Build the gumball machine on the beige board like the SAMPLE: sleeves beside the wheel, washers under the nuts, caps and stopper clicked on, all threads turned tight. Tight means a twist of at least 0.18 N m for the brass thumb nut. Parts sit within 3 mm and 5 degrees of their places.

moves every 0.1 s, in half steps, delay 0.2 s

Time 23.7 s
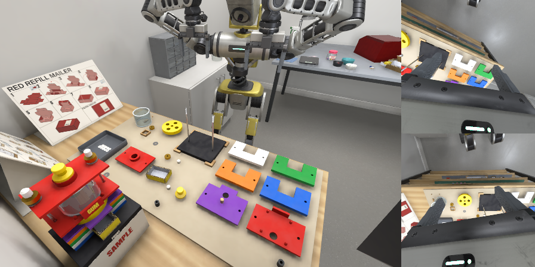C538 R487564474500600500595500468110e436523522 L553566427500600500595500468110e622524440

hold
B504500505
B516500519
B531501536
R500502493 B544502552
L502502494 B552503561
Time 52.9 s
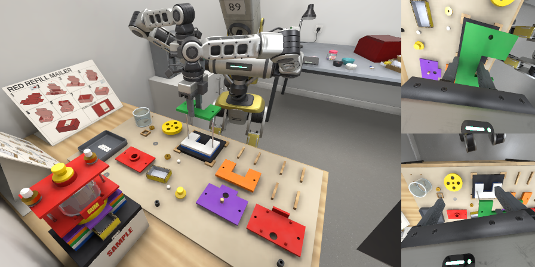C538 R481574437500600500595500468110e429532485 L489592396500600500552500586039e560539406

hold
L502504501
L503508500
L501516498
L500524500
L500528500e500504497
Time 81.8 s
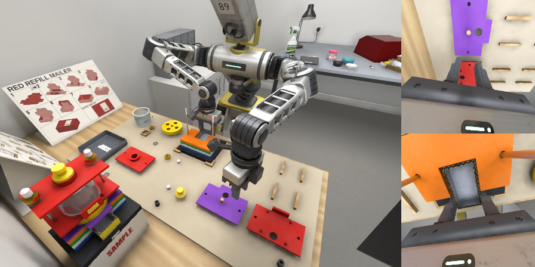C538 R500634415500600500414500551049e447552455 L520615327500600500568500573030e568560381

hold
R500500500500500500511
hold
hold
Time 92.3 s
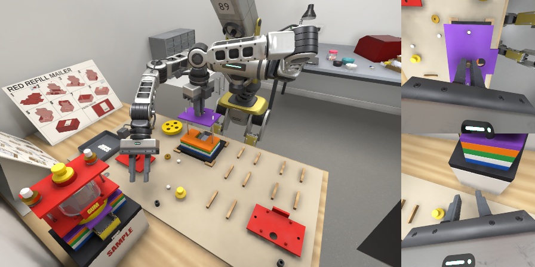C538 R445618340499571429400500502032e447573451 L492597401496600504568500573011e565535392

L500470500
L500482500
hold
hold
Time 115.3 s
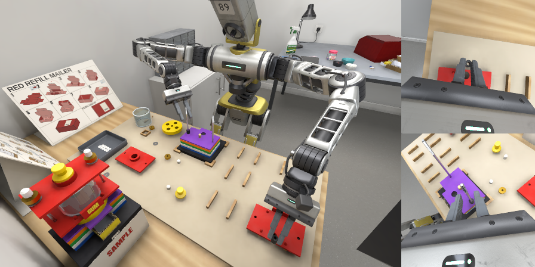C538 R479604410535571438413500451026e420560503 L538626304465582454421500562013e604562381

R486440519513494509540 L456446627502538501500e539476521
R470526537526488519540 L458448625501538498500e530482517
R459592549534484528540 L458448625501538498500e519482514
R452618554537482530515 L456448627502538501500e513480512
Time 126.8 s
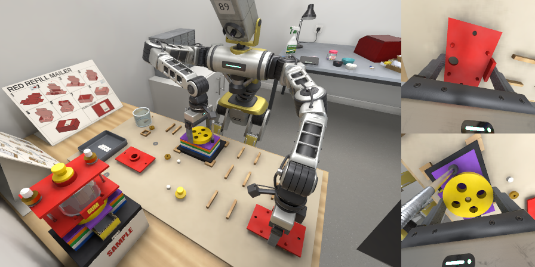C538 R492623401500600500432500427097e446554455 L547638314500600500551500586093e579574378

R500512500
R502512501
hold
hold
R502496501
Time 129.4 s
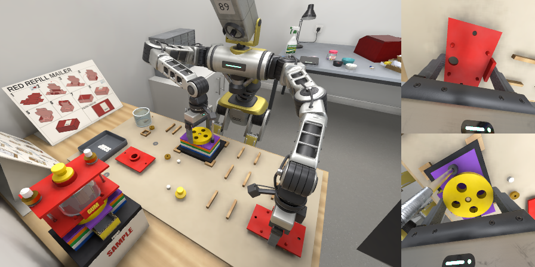C538 R492624402500600500432500427097e446555455 L547638314500600500551500586093e579574378

hold
R500504500500500500511
hold
R500500500 L500496500
R500478500 L499476502
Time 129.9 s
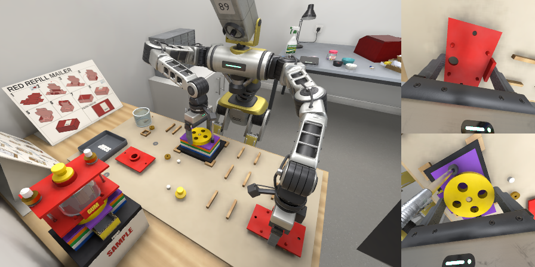C538 R492624402500600500432500427103e446555455 L547638314500600500551500586093e579574378

R500454500 L494450508
R500428500 L479434532
R500410500500500500494 L465430558e546436504
R481414513500506500500 L454430580e543432509
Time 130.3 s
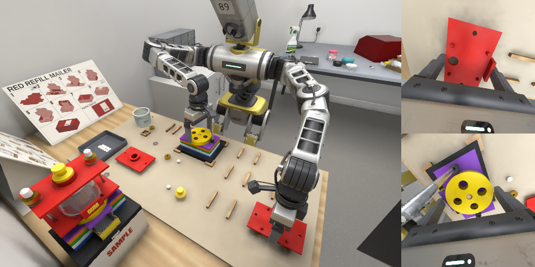C538 R492620402500600500432500427108e446553456 L546633314500600500551500586093e580571378

R450434535500516500500e469462552 L444428593502500501500
R420466555500524500500 L438428601
R404496566500530500500 L436426604
R398514571500532500500 L436428604
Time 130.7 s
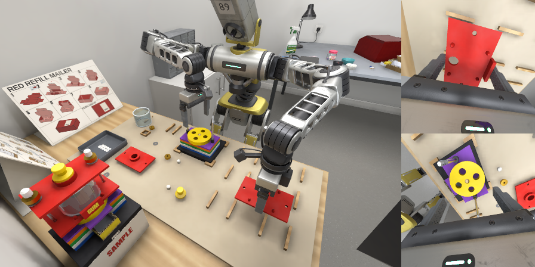C538 R487603405500600500428500430102e443545462 L537618330500600499551501586093e589557380

R397518573503532500500 L434428603
R397518573503532500500 L437428603
R397518573502532501500e457520602 L437428603e466452522
R397518573500532500500e466522604 L435436606e459452525
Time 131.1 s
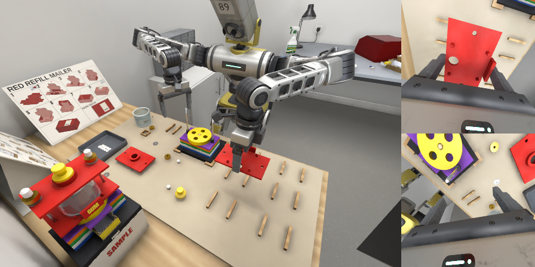C538 R466604420500600500414500449102e429546482 L523603352500600499551500586093e589547383

R395516572500532500500e475530601 L432448609e451458526
R396524570502532501500e482536596 L430466612e445466527
R401534571502532501500e489540589 L429484614e438474527
R407546566502530501500 L436500604e439482525
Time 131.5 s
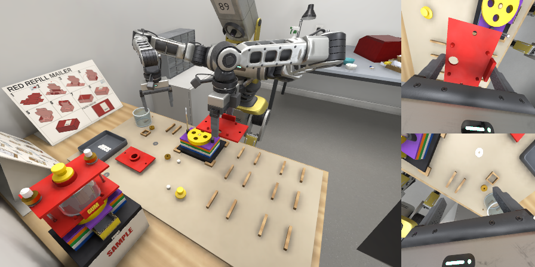C538 R443608435501600499404501471102e421552504 L509589374500600499551500586093e580537388

R415554559502530501500 L448510588
R431550546502524501500 L462516562
R453536533499518502500 L476522539
R475520517499510502500 L487518518
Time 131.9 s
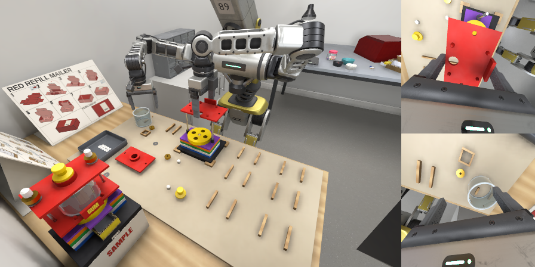C538 R423617449501600500400501493102e420561521 L496588397500600499551500586093e568533393

R491506506 L496508505
L500502500
hold
R500500500
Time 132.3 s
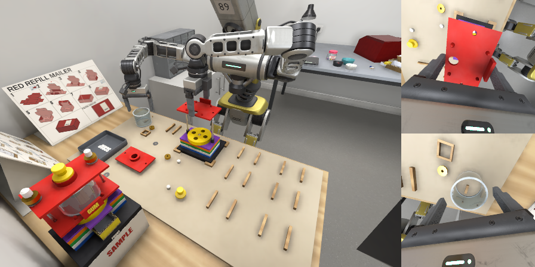C538 R417622454500600500400500502102e420565526 L492591402500600500551500586093e564533394

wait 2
L501502498
L500508497500502497500
L500518497
L500526500
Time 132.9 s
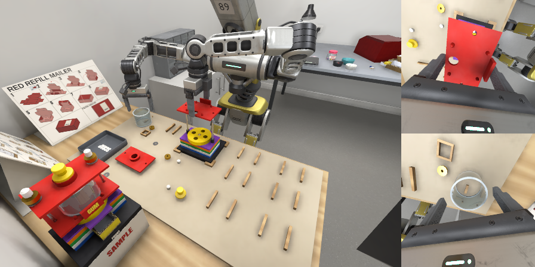C538 R417622454500600500400500502102e420565526 L493592402500600500551500586093e564534394

L502530501
L500526500
L501516498
hold
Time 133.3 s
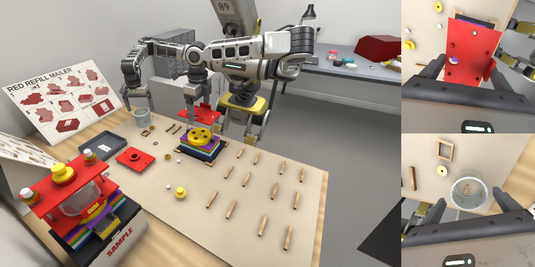C538 R417622454500600500400500502102e420565526 L492597402501600500552500585093e563535393

hold
L500502500500498500500
L499506502
L499512502
L500516500
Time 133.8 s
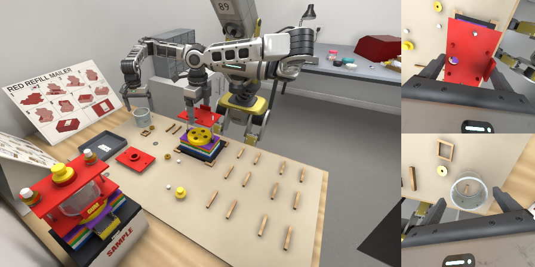C538 R417622454500600500400500502102e420565526 L492599402501600500552500586093e563536393

L500512500
hold
hold
R499512504 L500526500
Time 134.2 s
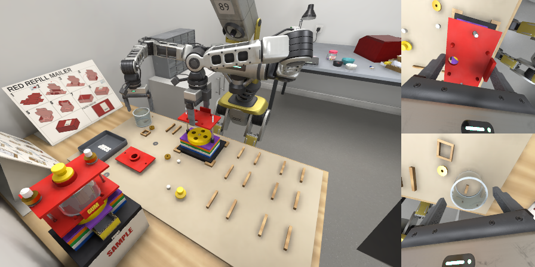C538 R417622454500600500400500502102e420565526 L492601402501600500551500586093e563537392

R498524506 L500554500
R498534506 L500574500e489522492
R500534503 L500576500
R502532501 L500560500
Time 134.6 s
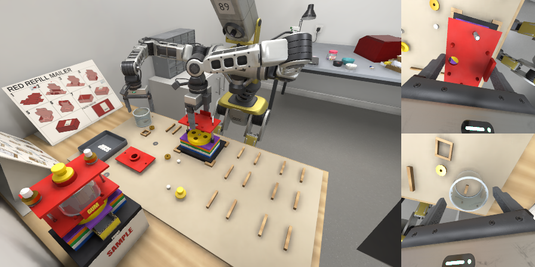C538 R417625454500600500400500502102e420565526 L492607402501600500551500586093e562540391

R500526500 L500540500
R500516500 L498520499
hold
hold
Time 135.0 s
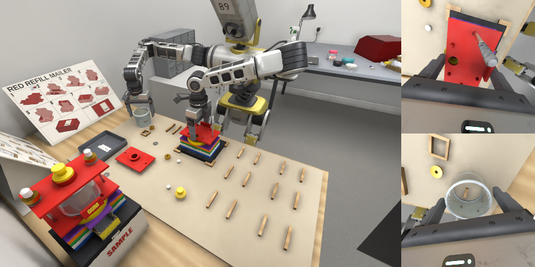C538 R417631455500600500400500502102e420567526 L492620402501600500551500586093e560544390

R498500499500500500479
hold
hold
hold
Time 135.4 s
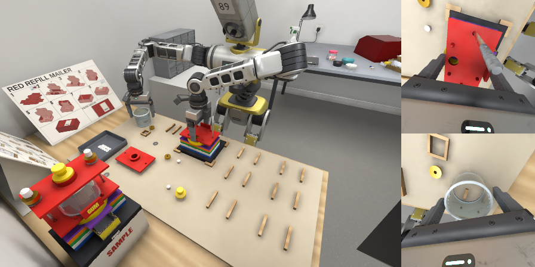C538 R417632455500600500400500502102e420567526 L492621402501600500551500586093e559545389

hold
R500500500500500500497
hold
hold
L500502500500500500515
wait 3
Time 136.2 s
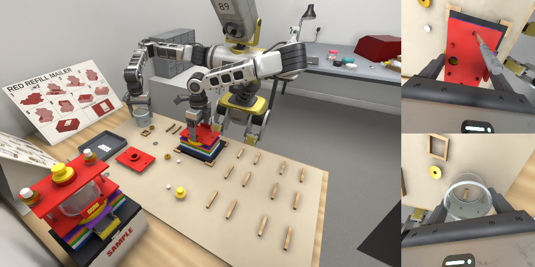C538 R416632455500600500400500502084e420567526 L492621402501600500551500586095e559545389

R500488500 L500486500
R500464500 L500464500
R500432500 L500434500
R500402500 L500404500
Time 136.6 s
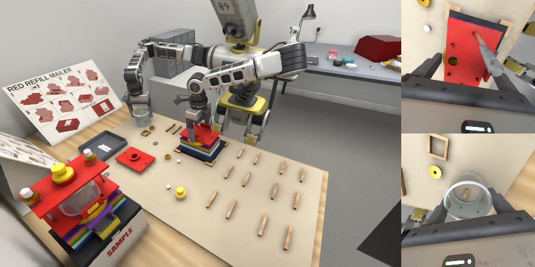C538 R416631455500600500400500502084e420567526 L492620402501600500551500586108e560544390

R500380500e504468495 L501384496502500501460
R501370498e504460491 L504378488502500504460
R521384485501494498500e503456475 L514406461506500512460
R553412462501484498500e503450452 L526452420513500522474
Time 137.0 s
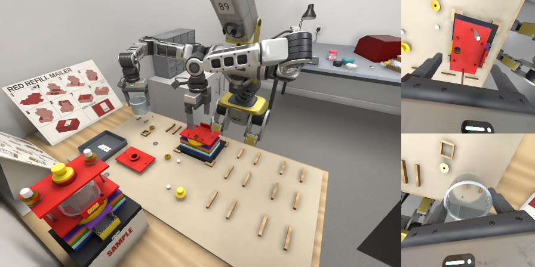C538 R416612455500600499400500502084e421563527 L492601401501600500551500586093e563537392

R582438439502476501500 L535488389520500530500
R599458426502470501500 L536502380521500533500
R605470425500468500500 L535504382520500534500
R603472427498468499500e521452414 L535504384520500534500
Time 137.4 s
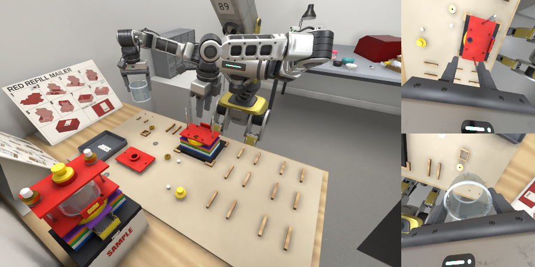C538 R426592448500600500400500492084e421552518 L497588387486599509551500586042e577539387

R605470425498470499500e531452411 L531530404517500527500
R605470425498470499500e537458406 L519574437510500517500e526552485
R605472425498468499500e546464404 L508606469504500508500e517550487
R605470425498468499500e553468405 L503616490e511548488
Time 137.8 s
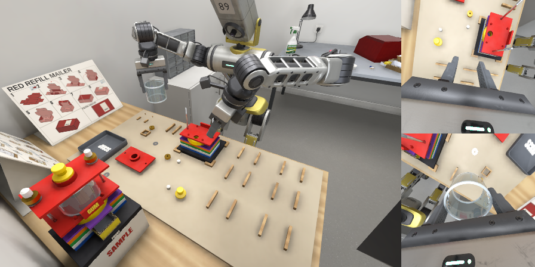C538 R449585432500600500405500469084e426542499 L504591363463590523551499586042e589551381

R605470425500470500500e563472405 L501600498
R605470425500470500500e570476408 L500572500
R601480427500470500500e574488413 L499542502
R597498432498470499500e574498420
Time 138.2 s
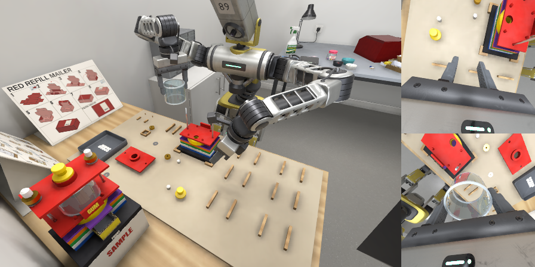C538 R471579416500600500415500448084e437535478 L506613359460588524552500586042e591562379

R572538449498478499500e548514441 L500502500
R535588473498490499500e508532466
R505614494
R496610502
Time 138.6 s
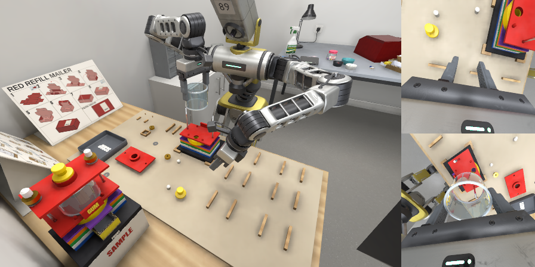C538 R491579402500600500427500431084e452534462 L506619359460588524552500586042e591564378

R499586502500500500500
R500560500
R497534500
R499514502
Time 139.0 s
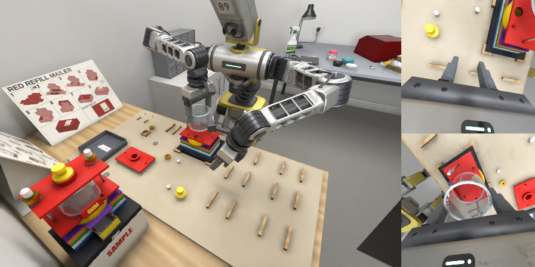C538 R492601401500600500428500431084e448543458 L506619359460589524552500586042e592564378

hold
hold
hold
R500502500
